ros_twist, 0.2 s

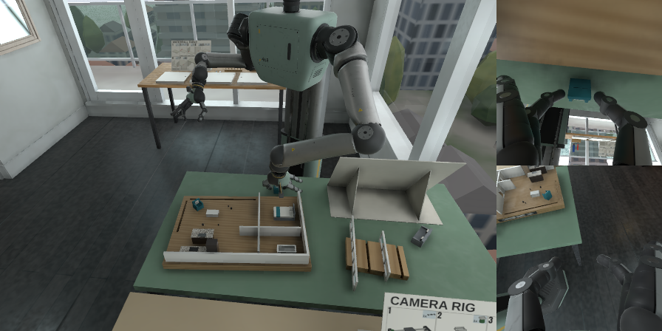R 301 -379 220, 62 35 -70, 49 -87 0, 56, tips 0 -37 145, 23 98 133, 0 36 147, -23 100 132. L 265 124 29, -34 -28 -90, 65 -76 -2, 45, tips 0 33 145, 23 -98 133, 0 -30 146, -23 -102 129. Base. Camera 1057 698 868, -59 -55 -59, -67 74 -3

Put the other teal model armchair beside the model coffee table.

right_twist: {linear: {x: 0.000, y: 0.000, z: 0.000}, angular: {x: 0.00, y: 0.00, z: 0.00}}
right_gripper: {position: 0.056}
right_thumb: {thumb_x: 0.000, thumb_y: 0.000, thumb_z: 0.000}
right_index: {index_x: 0.000, index_y: 0.000, index_z: 0.000}
right_middle: {middle_x: 0.000, middle_y: 0.000, middle_z: 0.000}
right_ring: {ring_x: 0.000, ring_y: 0.000, ring_z: 0.000}
left_twist: {linear: {x: 0.000, y: -0.003, z: -0.023}, angular: {x: 0.00, y: 0.00, z: 0.00}}
left_gripper: {position: 0.034}
left_thumb: {thumb_x: 0.000, thumb_y: -0.005, thumb_z: 0.000}
left_index: {index_x: 0.000, index_y: -0.003, index_z: -0.003}
left_middle: {middle_x: 0.000, middle_y: 0.005, middle_z: -0.002}
left_ring: {ring_x: 0.000, ring_y: -0.004, ring_z: -0.004}
cmd_vel: {linear: {x: 0.000, y: 0.000}, angular: {z: 0.00}}
